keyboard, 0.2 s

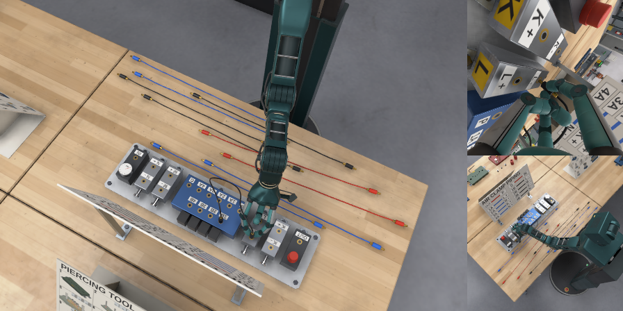R 87 1155 324, -25 59 -76, -22 -80 -55, 19, tips 0 29 104, 9 5 151, -12 7 153. Base. Camera 1233, 2 90 44, 100 -2 0

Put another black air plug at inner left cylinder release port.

> f3 x15
